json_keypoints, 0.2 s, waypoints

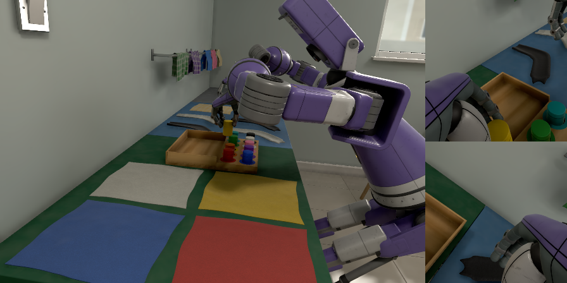R 513 -241 162, 0 0 -100, 100 9 0, 41, tips 15 19 124, 21 75 125, 4 74 126, -13 76 122. L 470 6 131, -12 -33 -94, -94 35 0, 27, tips 15 -26 124, 21 -68 126, 4 -68 125, -12 -62 122. Base. Camera 288 1063 385, 21 -93 -29, -97 -23 6
{"right": {"points": [512.4, -241.0, 282.5, 482.6, -244.0, 162.4, 543.0, -238.5, 162.6], "thumb": [14.8, 18.8, 124.2], "index": [20.9, 74.5, 125.5], "middle": [4.2, 74.5, 125.6], "ring": [-12.5, 75.9, 122.0]}, "left": {"points": [484.0, 46.0, 243.4, 447.4, 14.4, 131.1, 491.7, -1.9, 131.2], "thumb": [15.1, -25.8, 124.1], "index": [21.1, -67.7, 125.5], "middle": [4.1, -68.3, 125.4], "ring": [-12.3, -62.2, 122.0]}, "base": [0.0, 0.0, 0.000]}

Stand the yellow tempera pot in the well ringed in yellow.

{"right": {"points": [512.4, -240.9, 282.8, 482.4, -243.8, 162.7, 543.2, -238.4, 162.9], "thumb": [14.9, 18.4, 124.3], "index": [20.9, 74.4, 125.4], "ring": [-12.5, 75.3, 122.0]}, "left": {"points": [475.3, 28.8, 228.8, 442.8, -4.1, 116.9, 472.3, -17.7, 117.0], "thumb": [15.8, -38.8, 121.2], "index": [20.3, -59.2, 123.3], "middle": [4.7, -63.3, 123.4], "ring": [-12.4, -62.1, 122.0]}}
